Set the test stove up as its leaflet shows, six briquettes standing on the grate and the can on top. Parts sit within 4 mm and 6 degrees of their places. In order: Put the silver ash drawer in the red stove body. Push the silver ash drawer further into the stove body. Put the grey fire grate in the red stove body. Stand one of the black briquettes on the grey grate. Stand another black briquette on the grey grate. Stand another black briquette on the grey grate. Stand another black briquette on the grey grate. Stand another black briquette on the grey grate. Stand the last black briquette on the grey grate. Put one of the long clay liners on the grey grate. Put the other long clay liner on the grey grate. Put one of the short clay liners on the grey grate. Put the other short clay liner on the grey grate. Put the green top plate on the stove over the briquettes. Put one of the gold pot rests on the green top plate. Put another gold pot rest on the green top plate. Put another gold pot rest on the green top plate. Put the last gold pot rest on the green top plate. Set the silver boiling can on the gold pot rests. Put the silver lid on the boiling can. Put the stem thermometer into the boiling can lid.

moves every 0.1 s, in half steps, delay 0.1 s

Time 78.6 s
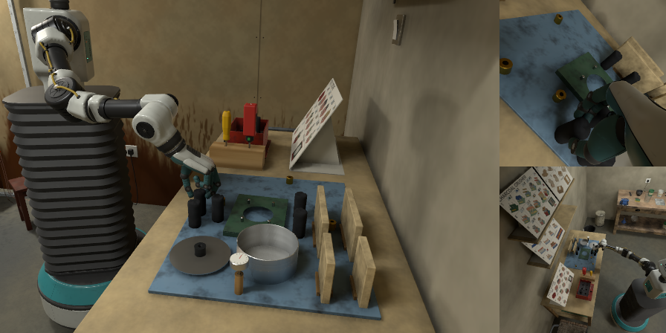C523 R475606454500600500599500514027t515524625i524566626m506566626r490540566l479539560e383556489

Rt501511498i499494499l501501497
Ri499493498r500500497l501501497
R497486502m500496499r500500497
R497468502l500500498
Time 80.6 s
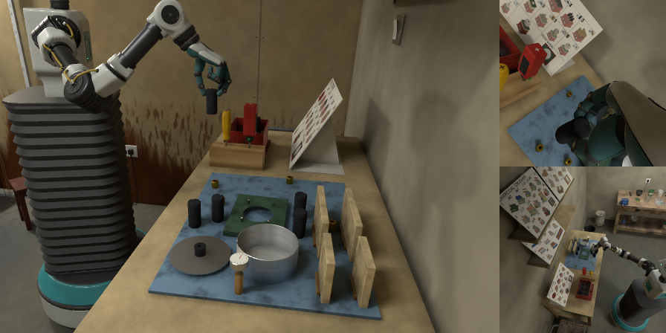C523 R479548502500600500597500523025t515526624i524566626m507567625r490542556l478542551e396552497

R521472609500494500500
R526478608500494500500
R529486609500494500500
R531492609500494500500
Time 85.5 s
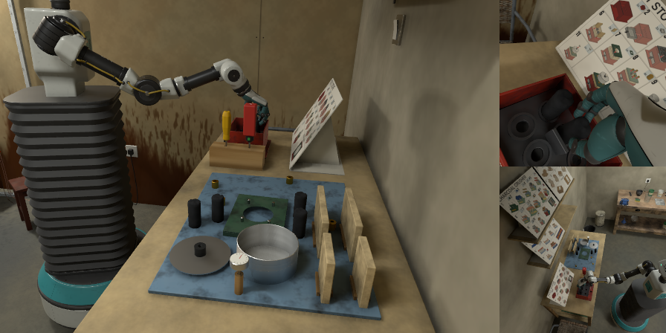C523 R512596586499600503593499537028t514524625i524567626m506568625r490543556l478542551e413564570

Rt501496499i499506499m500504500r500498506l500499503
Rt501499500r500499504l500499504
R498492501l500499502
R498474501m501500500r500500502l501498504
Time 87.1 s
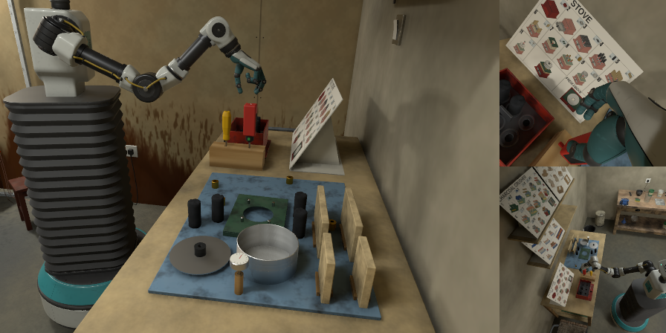C523 R504558554500600503599500511039t515520625i523574625m507574625r490540566l478539559e418558555

R471472401498526501500
R471476401498526501500
R471482398498526501500
R470488397498526501500
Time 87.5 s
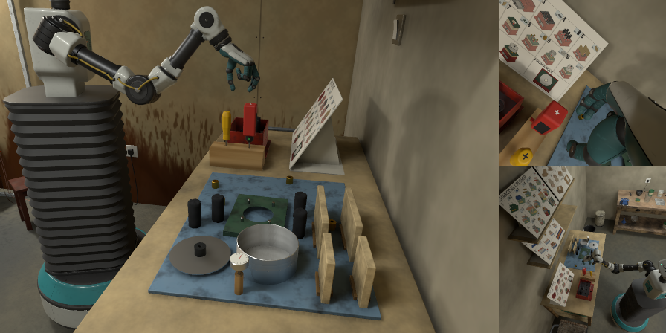C523 R498552533500600502600500492039t515520625i523574625m507574625r490540566l478539559e417558540

R470492397500526500500
R470498397500526500500
R469502398497526499500
R469510398497526499500
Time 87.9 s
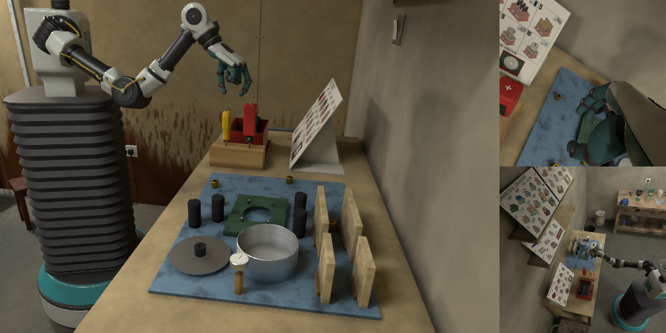C523 R492551510500600502596501473039t515520625i523574625m507574625r490540566l478539559e412558524

R470514399498526501500
R471522398498526501500
R471526401500526500500
R472532406499526498500
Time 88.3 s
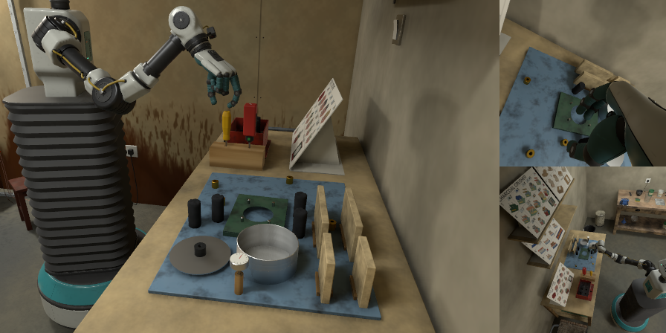C523 R487555488500600501589501455039t515520625i523574625m507574625r490540566l478539559e404557509

R472536406497526499500
R473542407498524501500
R474548409500522500500
R474556413499522498500
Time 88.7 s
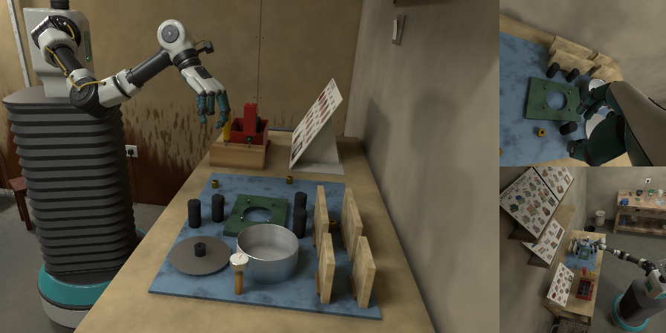C523 R481563467500600501579501439039t515520625i523574625m507574625r490540566l478539559e394556497

R475562418497522499500
R476568427497520499500
R479574434497518499500
R483576446500514500500
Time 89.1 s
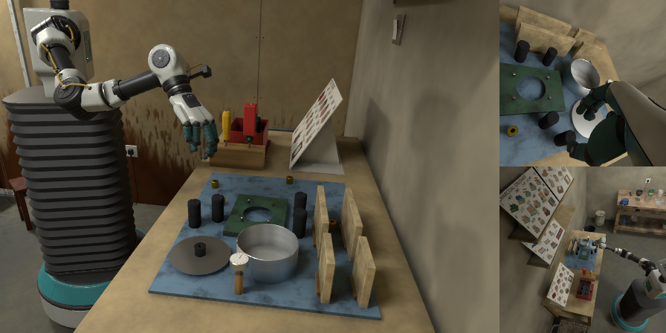C523 R477577449500600501569500428039t515520625i523574625m507574625r490540566l478539559e387555492

R487574460500510500500
R491562477497508499500
R493546490497504499500
R495522496
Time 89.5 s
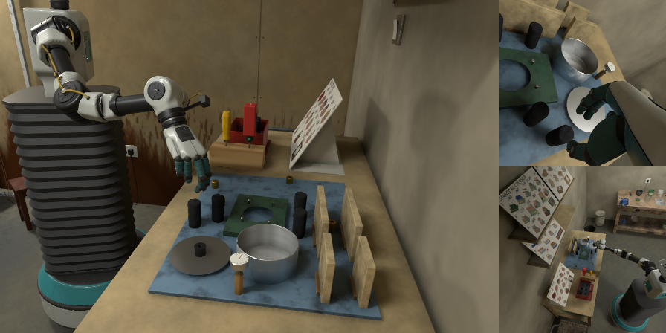C523 R474593439500600500563500422039t515520625i523574625m507574625r490540566l478539559e386558493

R496504501
hold
hold
hold
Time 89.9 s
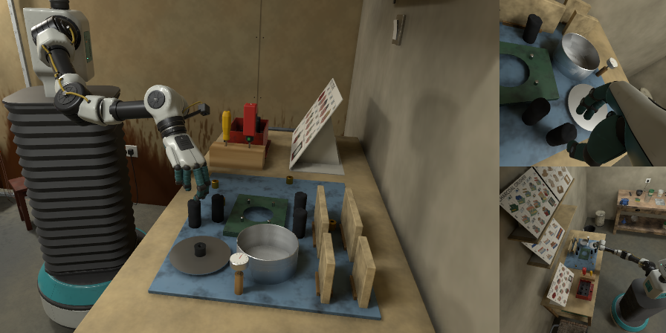C523 R474597439500600500562500422039t515520625i523574625m507574625r490540566l478539559e386560494

hold
R498496504
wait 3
R496516505t500497500i500502500m500502500
R496538505
R496542505
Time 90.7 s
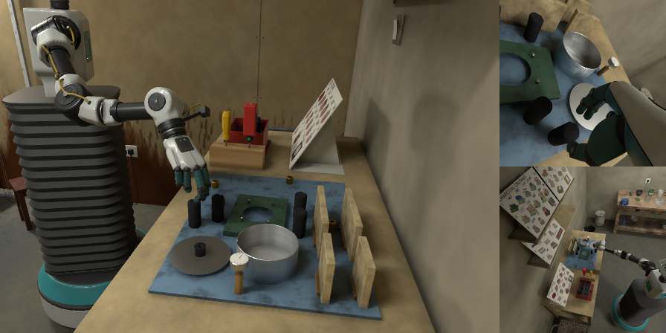C523 R474600439500600500562500422041t515519625i523575625m507575625r490540566l478539559e386560494

R498532504t500499500
R497516502
hold
hold
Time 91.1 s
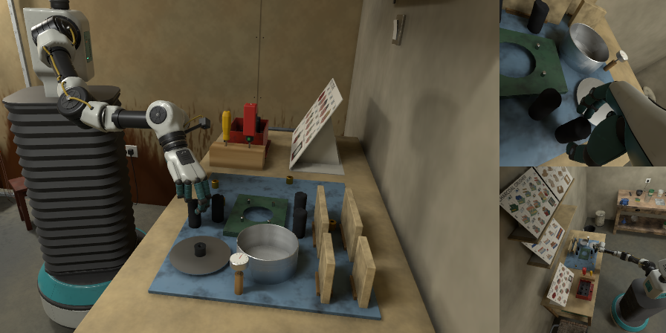C523 R474606439500600500562500422044t515517625i523576625m507576625r490540566l478539559e386563496

hold
R497496502t500506500i500496500m500495500
hold
Ri500496500
Rt500505500i500496500m500495500
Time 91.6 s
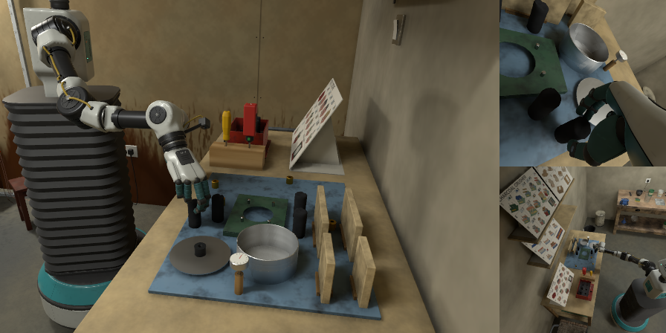C523 R474606439500600500562500422037t515521625i523573625m507572625r490540566l478539559e386563496

Rt500504500m500495500
Rt500504500i500496500
Rt500500499i500497500m500495500
Ri500497501m499500500
Ri500497501m500501500
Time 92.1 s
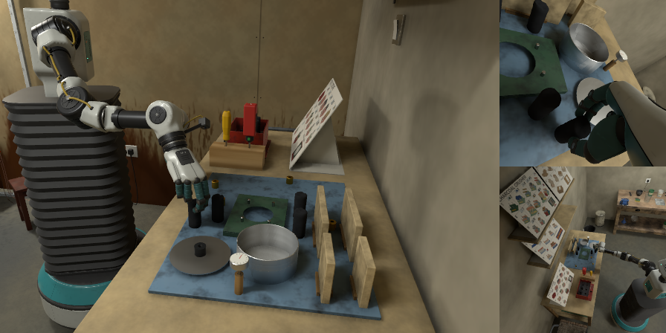C523 R474606439500600500562500422028t515525625i523569625m507568625r490540566l478539559e386563496

Rt499500500i500496500
Rt500499501
Rt500504500m500497499
Rt501508499m500496499r500500497l501501498
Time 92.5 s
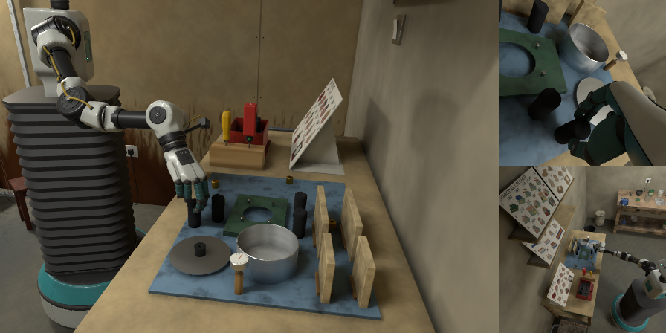C523 R474606439500600500562500422029t515523624i524565626m507568625r490540566l478539559e386563496

Rt501507498
Rt501507498i500497499m500497499r500500497l501500497
Rt501507499i500495499m500496499r500500497l500500498
R497484502t501508499l500500498
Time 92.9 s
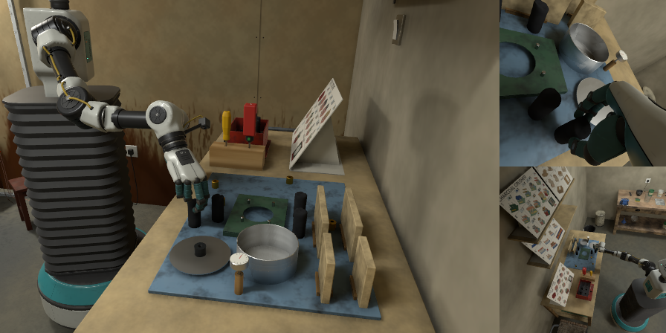C523 R474606439500600500562500422026t515525624i524566626m507566625r490540563l479540557e386563496

R497466502i499495499r500500497l500500498
R497442502r500500497l501501498
R496422505l501501498
R498404508
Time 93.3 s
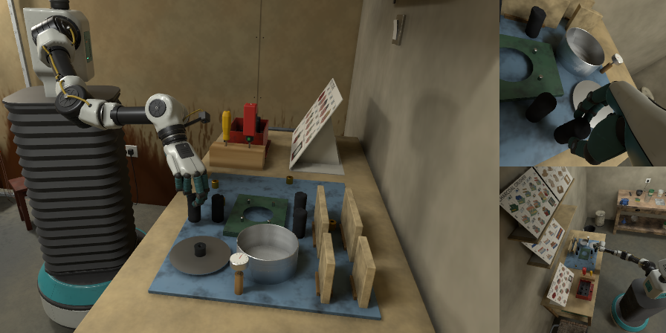C523 R474600439500600500562500422026t515525624i524565626m507566625r490540560l479540555e385561494

R500390514500498500500r500501498l500501498
R503386525500494500500
R507390539500492500500
R511396551500490500500t501509498i499495499m499496499r500501499l500500499
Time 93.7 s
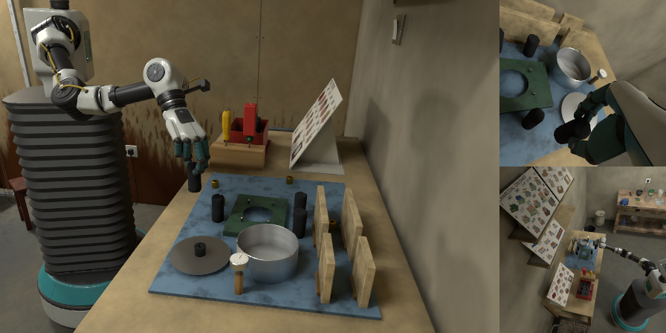C523 R474579442500600500564500423026t515525624i524565626m507566625r490541558l479541552e386554491

R514404563501486502500t501511498i499494499m499495499
R517412574501484502500t501509498i499495499r500501499
R521422583500482500500m500496499r499501499
R522432589500480500500t501508498
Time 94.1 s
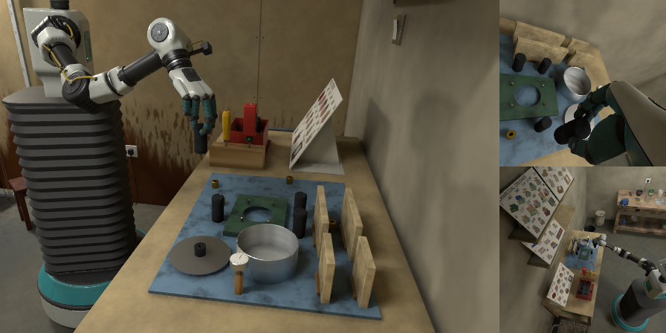C523 R478559454500600500571500429025t515525624i524565626m506566625r490542557l478541551e394551495

R522438596500480500500
R523446601500478500500r500501500
R524454602500478500500
R525460604501478502500
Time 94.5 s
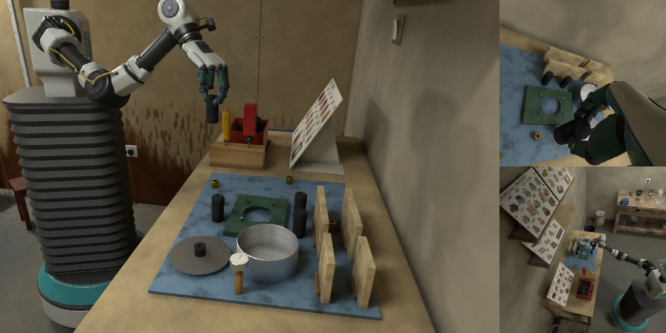C523 R483547474500600499580499440025t515525624i524565626m506565625r490542556l478541551e405550506

R528466607501476502500
R527472610500476500500
R527476610502476499500
R527482610502476499500
